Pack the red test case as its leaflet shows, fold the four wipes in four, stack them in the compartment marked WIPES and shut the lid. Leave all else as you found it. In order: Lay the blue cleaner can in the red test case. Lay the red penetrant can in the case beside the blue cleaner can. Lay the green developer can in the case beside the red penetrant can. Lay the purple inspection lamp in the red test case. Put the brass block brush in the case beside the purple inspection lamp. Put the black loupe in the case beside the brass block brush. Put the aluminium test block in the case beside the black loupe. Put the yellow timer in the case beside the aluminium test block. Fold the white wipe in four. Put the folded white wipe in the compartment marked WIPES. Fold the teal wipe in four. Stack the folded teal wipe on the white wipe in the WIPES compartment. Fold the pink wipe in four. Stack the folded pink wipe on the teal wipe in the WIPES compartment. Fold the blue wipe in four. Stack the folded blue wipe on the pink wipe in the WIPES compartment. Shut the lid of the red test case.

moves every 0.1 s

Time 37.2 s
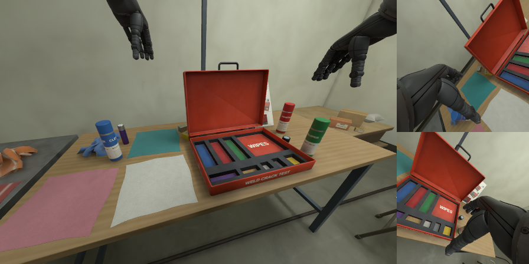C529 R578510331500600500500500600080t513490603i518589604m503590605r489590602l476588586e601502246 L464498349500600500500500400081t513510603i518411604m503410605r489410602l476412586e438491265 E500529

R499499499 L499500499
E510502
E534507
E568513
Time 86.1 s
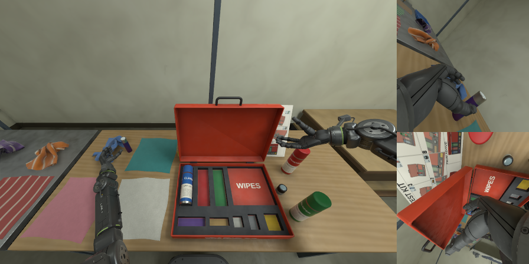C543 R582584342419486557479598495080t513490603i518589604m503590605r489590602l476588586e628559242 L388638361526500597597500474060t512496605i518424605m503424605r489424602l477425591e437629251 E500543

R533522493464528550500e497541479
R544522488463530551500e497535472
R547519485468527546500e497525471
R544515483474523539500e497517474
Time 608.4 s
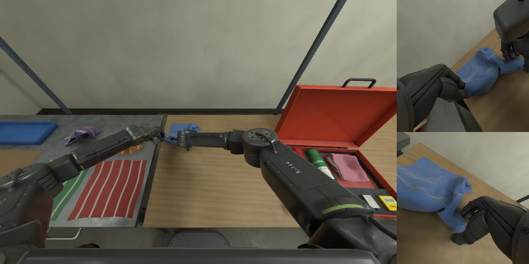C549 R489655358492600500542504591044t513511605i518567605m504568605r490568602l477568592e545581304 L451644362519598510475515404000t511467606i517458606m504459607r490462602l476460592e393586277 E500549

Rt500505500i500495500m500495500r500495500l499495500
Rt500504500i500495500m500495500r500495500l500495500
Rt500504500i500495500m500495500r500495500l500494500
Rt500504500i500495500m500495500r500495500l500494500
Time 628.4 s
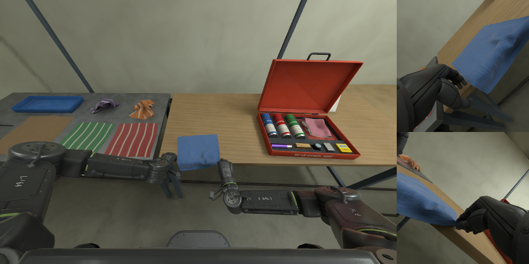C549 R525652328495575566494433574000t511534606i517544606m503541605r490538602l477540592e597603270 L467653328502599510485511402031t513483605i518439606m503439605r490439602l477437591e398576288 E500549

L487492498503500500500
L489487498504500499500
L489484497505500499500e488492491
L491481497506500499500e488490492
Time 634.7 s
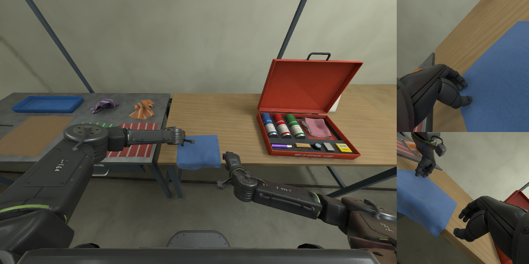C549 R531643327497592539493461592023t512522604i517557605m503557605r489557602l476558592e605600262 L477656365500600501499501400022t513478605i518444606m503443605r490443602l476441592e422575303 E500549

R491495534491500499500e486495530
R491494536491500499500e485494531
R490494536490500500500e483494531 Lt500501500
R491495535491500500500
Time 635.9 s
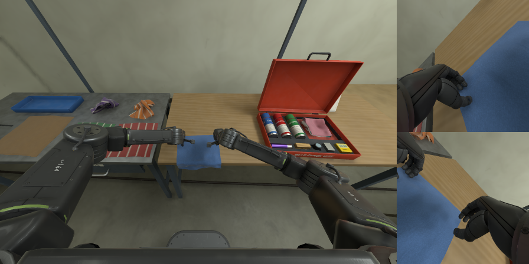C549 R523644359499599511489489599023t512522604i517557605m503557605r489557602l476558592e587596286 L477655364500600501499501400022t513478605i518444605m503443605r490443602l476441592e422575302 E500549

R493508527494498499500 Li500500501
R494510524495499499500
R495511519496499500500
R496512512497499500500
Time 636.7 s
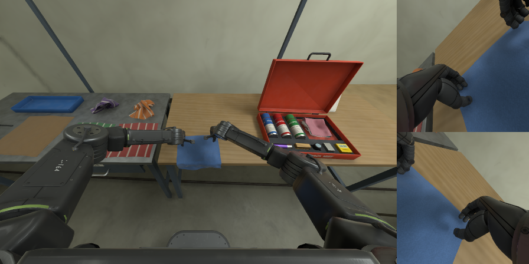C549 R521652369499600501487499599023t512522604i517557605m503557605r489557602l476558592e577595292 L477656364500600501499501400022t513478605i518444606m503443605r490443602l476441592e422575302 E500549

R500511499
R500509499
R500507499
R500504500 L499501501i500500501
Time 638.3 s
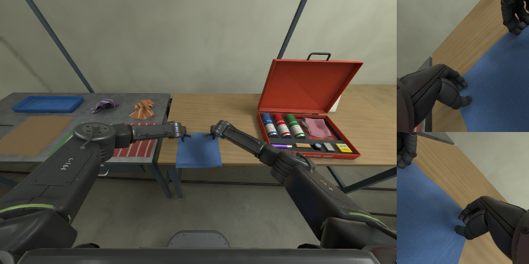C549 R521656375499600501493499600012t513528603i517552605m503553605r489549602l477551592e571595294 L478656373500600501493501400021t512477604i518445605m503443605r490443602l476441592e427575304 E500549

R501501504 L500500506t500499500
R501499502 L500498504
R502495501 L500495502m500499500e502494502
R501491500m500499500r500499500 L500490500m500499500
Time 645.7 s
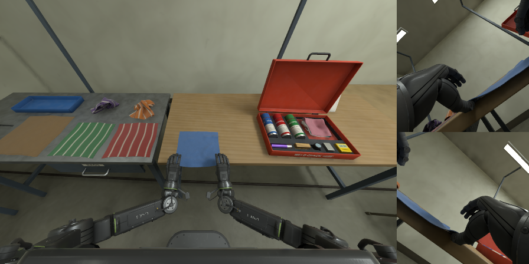C549 R523652333493542590497409542046t512510604i517571606m503568605r489568602l477570592e584621247 L475651333508542590496591458044t512489604i518432605m503432605r490431602l477431592e412618251 E500549

R500503497t500504500m500495500r500495500l500495500 L500503497t500496500i500505500m500505500r500505500l500505500
R500503497t500504500i500496500m500495500r500495500l500495500 L500503497t500496500i500505500m500505500r500505500l500505500
R501503497t500504500i500495500m500495500r500495500l500496500 L500503497t500496500i500505500m500505500r500505500l500505500
R501503498t500504500i500495500m500495500r500495500l500495500 L500503498t500496500i500505500m500505500r500505500l500505500
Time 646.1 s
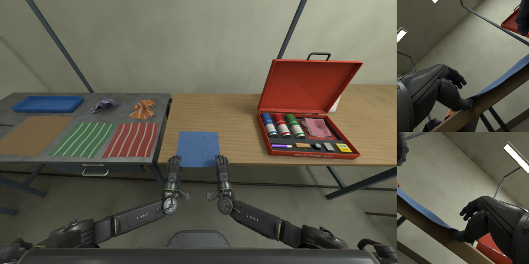C549 R523653332493542590497409542034t513516604i517565606m503561605r489561602l477564592e584621247 L475653332508542590497591458032t513484604i518439605m503439605r490438602l476438592e412619251 E500549

R500503498t500504500i500494500m500495500r500495500l500495500 L500503498t500496500i500505500m500505500r500505500l500505500
R500503498t500504500i500494500m500495500r500495500l500495500 L500503498t500496500i500505500m500505500r500504500l500505500
R500503497t500504500i500493500m500495500r500495500l500495500 L500503497t500496500i500505500m500505500r500504500l501505500
R500503497t500504500i500493500m500495500r500495500l500495500 L500503497t500496500i500505500m500505500r500504500l501506500
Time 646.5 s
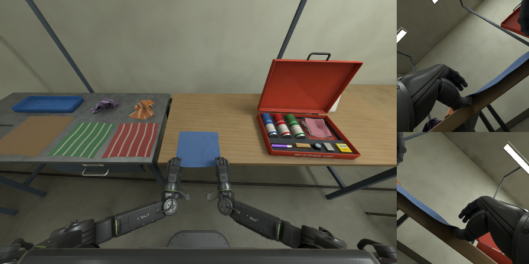C549 R523654332493542590497409542022t513521605i517557606m503554605r489555602l477557592e584621247 L475654331508542590496591458021t513479604i518446605m503446605r490444602l477445592e413619251 E500549

R500503497t500504500i500493500m500495500r500495500l500495500 L500503497t500496500i500505500m500505500r500504500l500505500
R500503497t500505500i500493500m500495500r500495500l500495500 L500504498t500496500i500505500m500505500r500504500l500505500
R500504498t500505500i500493499m500495500r500495500l500495500 L499504498t500496500i500506500m500505500r500504500l500505500
R500504498t500505500i500493499m500495500r500494500l500495500 L499503498t500496500i500506500m500505500r500504500l500505500
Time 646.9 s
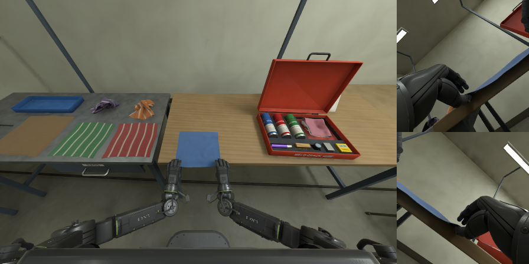C549 R523656331493542590497409542009t513526605i517548605m503548605r489549602l477551592e583621247 L475655331508542590496591458010t513474604i518452606m503452605r490449602l477451592e413619251 E500549

R500503498t500505500i500494500m500495500r500494500l500494500 L500503497t500495500i500506500m500505500r500504500l500506500
R500503497t500505500i500495500m500495500r500494500l500494500 L500503497t500495500i500506499m500505500r500504500l500506500
R500503497t500505500i500495499m500495500r500494500l500494500 L500503497t500495500i500506499m500506500r500504500l500506500
R500503497t500505500i500494499m500495500r500494500l501494500 L500503498t500495500i500505499m500506500r500505500
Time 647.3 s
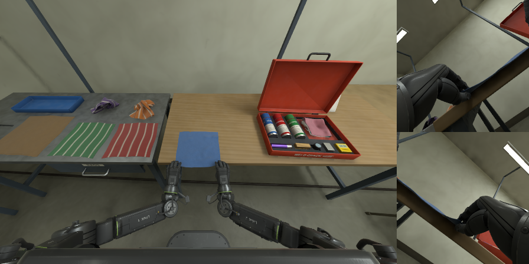C549 R523657331493542590497409542000t513530605i518543606m503543606r489541603l476544592e583621247 L475656330508542590497591458001t513471605i518457606m503457606r490454602l476459592e414620250 E500549

Rt500506500m500494500 Lt500494500r500505500e502502496
Rt500508499 Lt500492499r500505500
Rt500510498m501495498 Lt500491498i499505499m501505498r500506500
Rt501516495i499494497m501493496 Lt501486495i499507497m501507497r500504500
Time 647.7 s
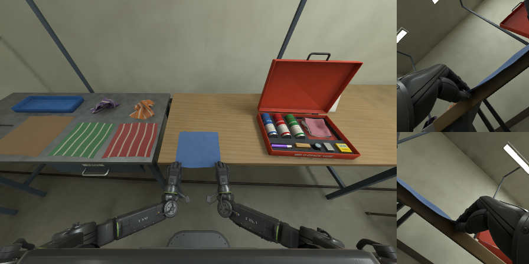C549 R523657330493542590497409542000t513529606i518541605m503542608r489538603l477540592e582622247 L475657330508542590496591458000t513470606i518458605m503458607r490461602l476460592e414620250 E500549

Rt501519494i499492497m501492496 L500500499t501484494i499509496m501507496
hold
hold
hold
R500498500 L500498499
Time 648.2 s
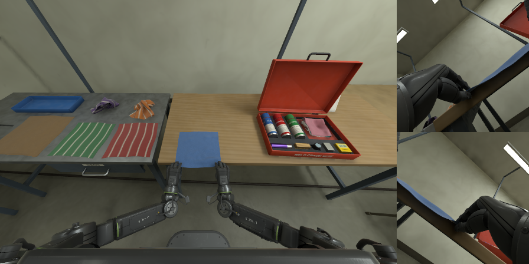C549 R523657330493542590497409542000t513530606i518541605m502543608r489538603l477540592e582622247 L475657330508542590496591458000t514470606i520458605m503459607r490462602l476460592e414620249 E500549

R500495500t501518494 L500495499
R500491500499500500500 L500492500499500500500
R500488501498500500500 L500488501498500501500
R500484503495500500500 L500484504495500501500
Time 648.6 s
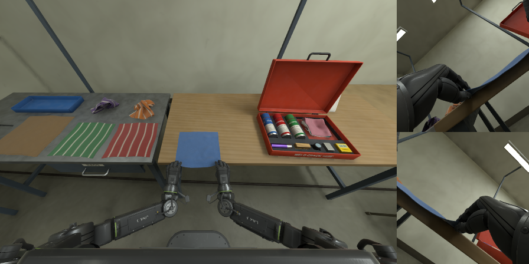C549 R523655331493544590497410544000t513530606i518541605m502543608r489538603l477540592e584621246 L475654330508544590496590457000t514470605i520458605m504459607r490462602l476460592e413620249 E500549

R501481507491500499500 L500480507491500501500
R501478510487500499500 L500477510487500501500
R500476512484500499500 L501475512484500501500
R500475514483500499500 L500475514483501501500
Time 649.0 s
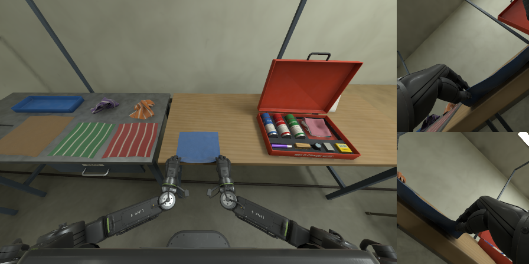C549 R524648334494557582496418557000t513530606i518541605m502542608r489538603l477540592e588619246 L475648334507557582495582444000t514470605i520458605m504459607r490462602l476460592e409617249 E500549

R500475515483499499500 L501475515483501501500
R500476517483499498500 L501477516483501502500
R500478519482499498500 L501479518482500502500
R500481521482500499500e504490528 L501481521482500502500
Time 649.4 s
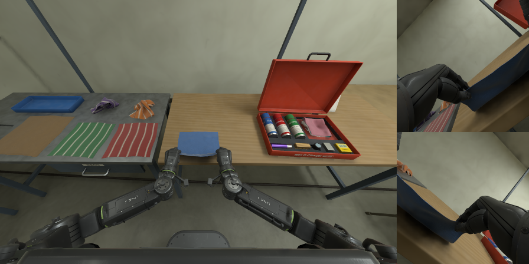C549 R524641340495572569494431572000t513529606i518541605m502542608r489538603l477540592e590617250 L475641339506572569494569428000t514470605i520458605m504459606r490462602l476460592e406614253 E500549

R500483523482500499500 L501483523482500501500
R499485524482500499500 L501484524483501501500
R500485525483499499500 L501485524483501501500e501484534
R500485524483499499500 L501485524483500502500
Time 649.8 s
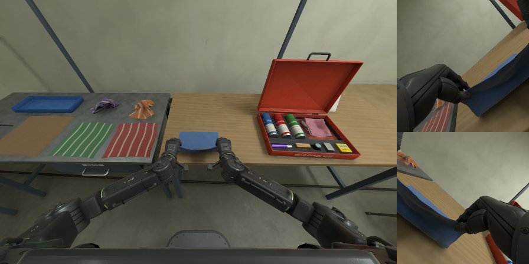C549 R524637348496584554494446584000t513529606i518541605m502542607r489538603l477540592e590613260 L475637347505584554492554416000t514470606i520459605m504459606r490462602l476460592e406611262 E500549

R500486524483499499500 L501486524482500502500
R500488524483500498500 L501488524482500502500
R500491524483500498500 L501490524482500501500
R500496525483500499500 L501495524483500501500
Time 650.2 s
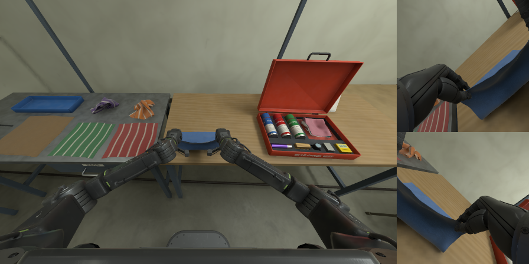C549 R524634355497593536493463593000t513529606i518541605m502541607r489538603l477540592e588609271 L475634354503593536492536407000t514470606i520459605m504459606r490462602l476460592e408605273 E500549

R500501525483500499500 L501501524484500501500
R500505525484500499500 L501506524484500501500
R500508525484500499500 L501509524484500502500
R500510524484500499500 L501510524484500502500
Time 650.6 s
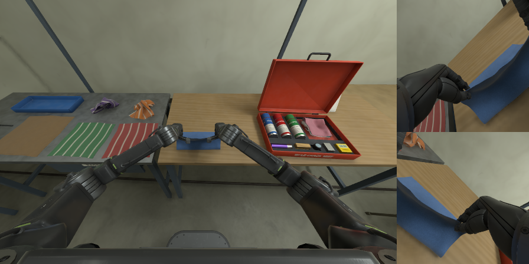C549 R524636363499598518492482598000t513529606i518541605m502541607r489538603l477540592e584604280 L475636362501598518491518402000t514470605i520459605m504459606r490462602l476460592e413602281 E500549

R500511524485500499500 L501511524485500501500
R500512524485500499500 L500511523485500501500
R500513523486500499500 L500513522486500501500
R500515521487500499500 L501515520487500501500
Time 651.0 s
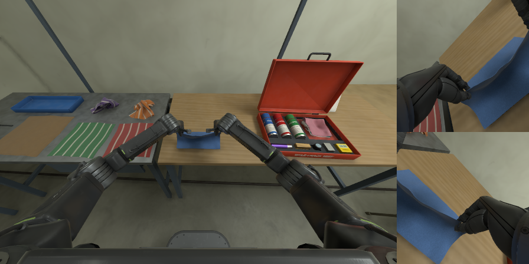C549 R524641371500600501492499600000t513529606i518541605m502541607r489538603l477540592e576600288 L475641369500600501491501400000t514470606i520459605m504459606r490462602l476460592e420598289 E500549

R500517519489500499500 L501517519488500501500
R500518518490500499500 L501518518490500501500
R500519517490500499500 L500519517490500501500
R500519516490500499500 L500519516491500501500
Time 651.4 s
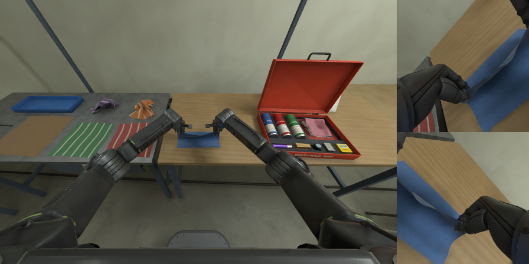C549 R524646376501599490492510599000t513529606i518541605m502541607r489538603l477540592e568597294 L476646374499599489491489401000t514471606i520459605m504459606r490462602l476460592e429595294 E500549

R500518515491500499500 L500518515492500501500
R500516512493500499500 L501516512494500501500
R500512509 L501512509495500501500
R500507505498500500500 L500507504
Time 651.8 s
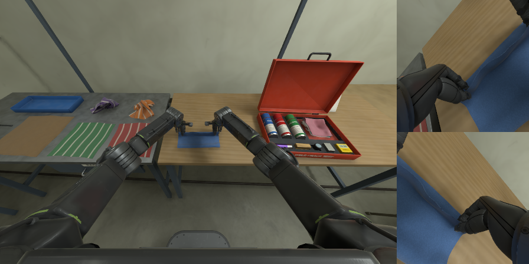C549 R524653380501598480492520598000t513529606i518540605m502541607r489538603l477540592e558592298 L476652379498598480491480402000t514471606i520459605m504459606r490462602l476460592e439592298 E500549

R500502502499500500500
R501500499
hold
hold
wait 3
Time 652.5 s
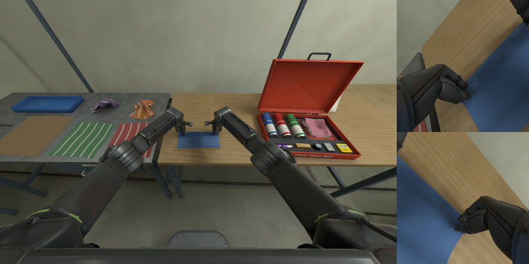C549 R524653381502598479492521597000t513529606i518540605m502541607r489538603l477540592e556591299 L476653380498598479491479403000t514471606i520459605m504459606r490462602l476460592e441591299 E500549

R500499497 L500499497
hold
L500499498
hold
hold
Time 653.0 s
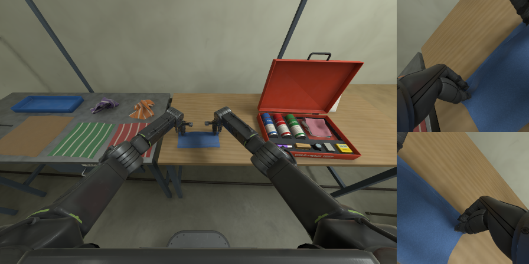C549 R524653381502598479492521598000t513529606i518540605m502541607r489538603l477540592e556591299 L476653379498598479491479403000t514471606i520459605m504459606r490462602l476460592e441591299 E500549

hold
Rt501516495i499495498m501496497r500502500l499501500 Lt500486496i498506498m500503498r499498500l500498500
Rt500505497i500505501m501506499r500506500l498509501 Lt500496498i499497500m499494499r499490501l498491501
Rt500493498i500516501m500514500r500517500l498518501 Lt499507499i499485501m500484500r499482501l499483501
Rt500488499i500520501m501515500r500520500l500520500 Lt499512499i500482501m500481500r500483500l500483500
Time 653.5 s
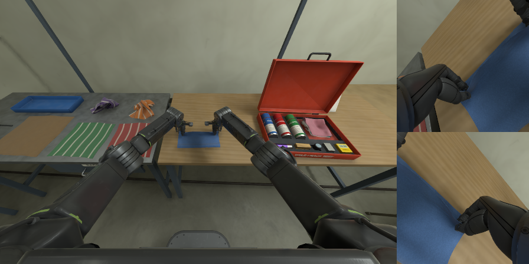C549 R524653381502598479492521598003t513530605i518545606m503547606r489545602l475549593e556591299 L476653379498598479491479403003t513470605i519455606m503453606r489452603l475451593e441591299 E500549

Rt500487500i500516499m501513499l501512499 Li499483500m501487500r501490499
Rt500493500i500508499m500508499r500508500l501506499 Li499491499m500494499r501493499l501494499
Rl501503499 Li499497499l501496499
Rm500502500 Lm500499500
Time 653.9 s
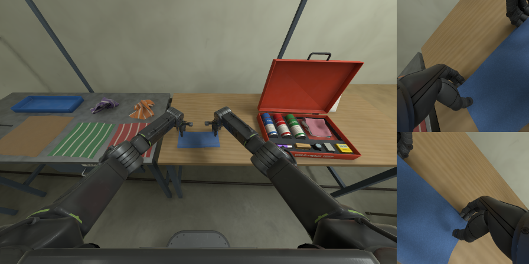C549 R524653381502598479492521598029t513518605i518561605m503560605r489560603l476562592e556591299 L476653379498598479491479403029t513482604i518439606m503440605r490440602l476439592e441591299 E500549

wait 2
R500498499
L500498498
R500497499501500500500 L500498499501500500500
R500497499503500500500 L500497499503500500500
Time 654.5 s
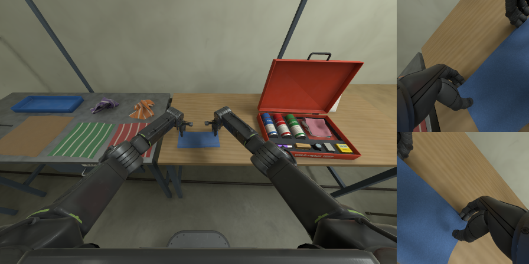C549 R524653381501598479492521598030t513518605i518561605m504560605r489561603l477563591e556591299 L476653379498598480491480403030t513482604i518439605m503439605r490439602l477438592e440591299 E500549

R500497499505500500500 L500497500504500499500
R500497500506500501500 L500497500506500499500
R500496502507500501500 L500496502507500499500
R500494503508500501500 L500495503508500499500
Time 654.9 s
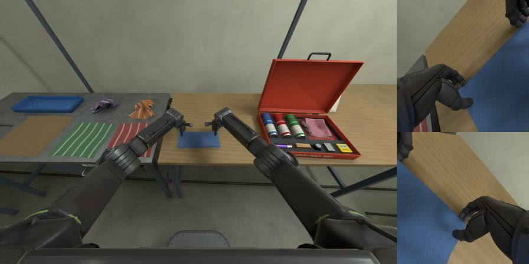C549 R524652382501599486492514599030t513518605i518561605m504560605r489561603l477563591e558593298 L476652380499599486491486401030t513482604i518439605m503439605r490439602l477438592e438593298 E500549

R499493504508500501500 L500493504509500499500e491500499
R500491504508500501500 L500491504508500499500e492500499
R500489503508500501500e509500499 L500488503508500499500e492500499
R500487502508500500500 L501487502507500499500e493501498
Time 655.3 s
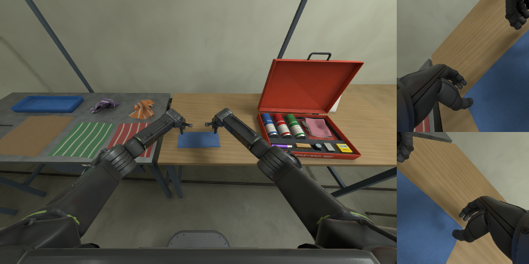C549 R524650384500600494492506600030t513518605i518561605m504560605r489561603l477563591e561594296 L476649382500600494491494401030t513482604i518439605m503439605r490439602l477438592e435593297 E500549

R500488501507500500500 L500488501506500499500
L500492500504500500500
hold
hold
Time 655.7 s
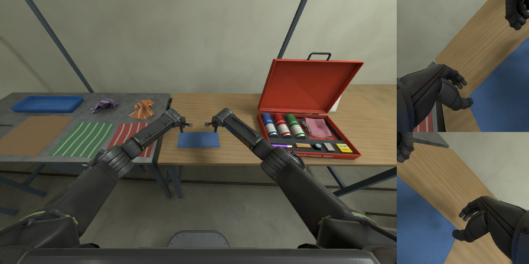C549 R524647385500600500492500600030t513518605i518561605m504560605r489561603l477563591e564595296 L476647383500600500491500400030t513482604i518439605m503439605r490439602l477438592e433593296 E500549

hold
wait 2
R499499495499499500500t500503500i500499500r501498500l500497500 L501499496499504500500t500498500i500501500m500501500r500503500l500503500
R497500491498497500500t500508499i500496500m500498500 L502500493499508501500t501493499i500504499m500502499
R495500487496495499500t500502500i500499500m500499500 L504500489497513501500t500498500i500501500m500501500l500502500
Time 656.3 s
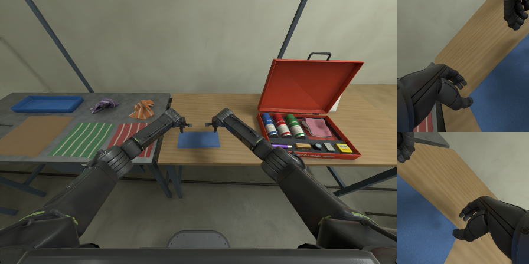C549 R524647384500600499491501600026t513521604i518559605m504560605r490559603l477561591e565595296 L476647382500600499487499401027t513480604i518441605m503440605r490441602l477440592e432593296 E500549

R493501483495492499500t500505499i500497500m500498500l500499500 L505501486496517502500t500495499i500503500m500502500
R492501480494491499500t500498500i500499500 L505501484496519502500t500501500i500501500
R491501478494491499500 L505501483496520502500t500498500m500501500
R492501478494491499500m500499500 L505500483495520502500t500502501
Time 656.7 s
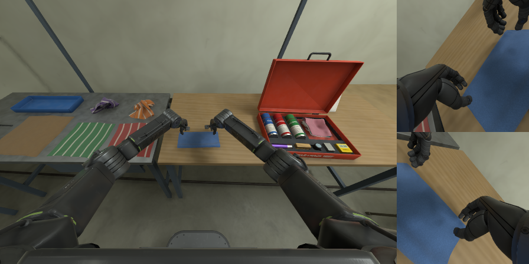C549 R521648378502600494482507598023t513522604i518557605m504558605r490559602l477560591e566596295 L478647378497600496468495405023t513477604i518443605m504442605r490442602l477440592e429593296 E500549

R492501478494491499500 L506500483495520502500
R491502478494490499500 L506500483495520502500
R491502479494491499500 L506501483495520502500
R493503483495492499500 L506501483495520502500
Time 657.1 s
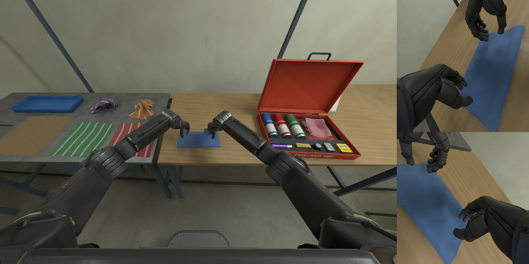C549 R518648371504599487472513595024t513521604i518557605m504558605r490559602l477560591e568597293 L479648372492599491448489416024t513479605i518443605m504442605r490442602l477440592e428593296 E500549

R495504487496494499500 L505501483495520502500
R498506492 L505503486496517501500
R499508495 L503505489497513501500
R499509497 L502508493
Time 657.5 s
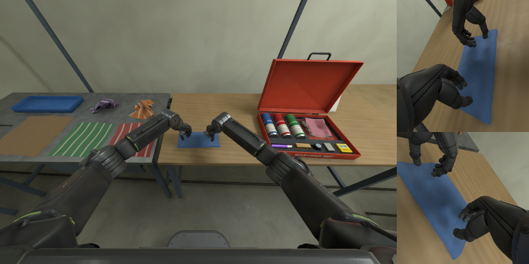C549 R517650368506599484467517593024t513521604i518557605m504558605r490559602l477560591e568598293 L481649368489599488432484428024t513479605i518443605m504442605r490442602l477440592e428593296 E500549

R500509498 L501510495
R500508499 L501511497
R500508499 L500511498
R500507499 L500510499
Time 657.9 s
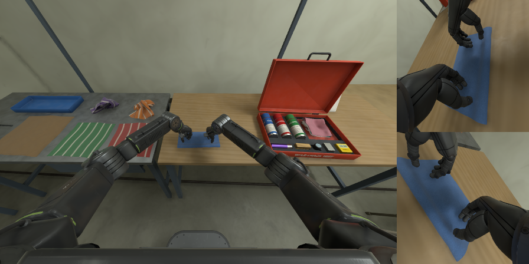C549 R517653368506599484467517593024t513521604i518557605m504558605r490559602l477560591e567598292 L481653367488599488430483431024t513479605i518443605m504442605r490442602l477440592e429594295 E500549

R500506499 L500508498
R500503500500498500500 L501505494500499500500
R500501501500495500500 L501502490500497500500
R500500502500493500500i500501500 L501500486500496500500e490502496
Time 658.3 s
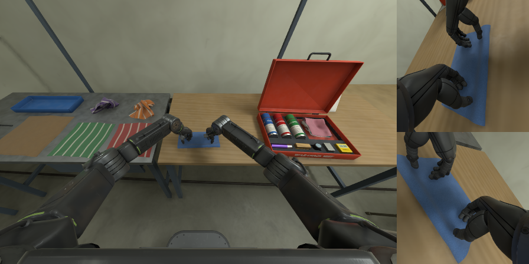C549 R517655368506599484466517593023t513521604i517556605m504557605r490559602l477560591e566599293 L481655366488599488430483430024t513479605i518443605m504442605r490442602l477440592e429595295 E500549

R500500503500491500500 L502500483500494500500
R499500503500490500500i500502500 L502500481500493500500
R499500504500489500500i500503500 L504500479500493500500i500499501
R497500504500489500500m500501500 L504500478500493500500
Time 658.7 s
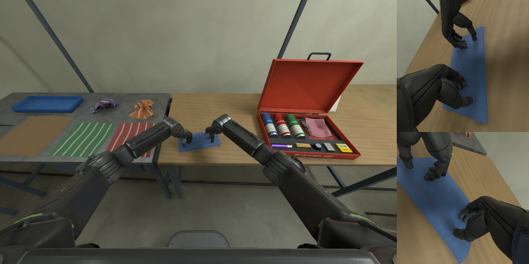C549 R517655369508599485455517588023t513521604i517556605m504557605r490559602l477560591e566597294 L482655361489599487436483425024t513479605i518443605m504442605r490442602l477440592e424596292 E500549

R497500504500488500500i500503501 L506500477499492500500
R495500503500487500500m499502501 L507500476499491500500
R494500503500487500500i501503501 L508500476499491500500
R493500503500486500500i501504501 L510501476500491500500
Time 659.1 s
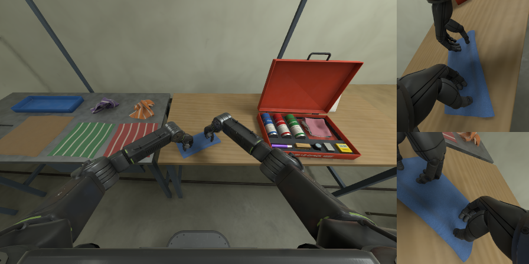C549 R516655371510599486443517581023t513521604i517556605m503557605r490559602l477560591e563596296 L484654353490599486443483419025t513479605i517442606m504442605r490442602l477440592e421599289 E500549

R491500503500486500500 L511501476500491500500
R490500501500486500500 L512501477500491500500
R490500501500486500500 L513501478499491500500i500500499
R489500500500486500500i500504501 L514501479499491500500
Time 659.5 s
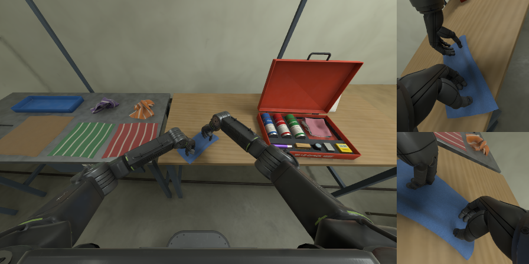C549 R513655372512599488431517571024t513521604i518557605m503558605r490559602l477560591e559594298 L488655346492599486452483414025t513479605i517442606m504442605r490442602l477440592e421602286 E500549

R489500499500486500500i500504501m501502500 L514500480499490501500
R488500497500486500500 L515500482500491501500i501501500
R488500496500487500500 L515500483500491500500
R487500495500488500500i500504501 L515500485500492500500
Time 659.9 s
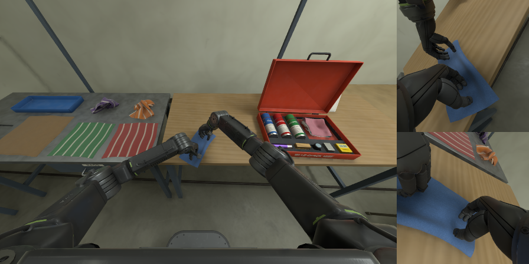C549 R509655372513599490421517559025t513521604i518557605m504559605r490559602l477560591e554592299 L493655340493599484461483409025t513479605i518442605m504442605r490442602l477440592e423605284 E500549

R488500495500489500500i500504501m500500501 L513500487500492500500
R488500495500489500500 L513500488500493500500
R490501495500490500500m499499500 L512500490500494500500
R491501494500491499500 L511500491500494500500
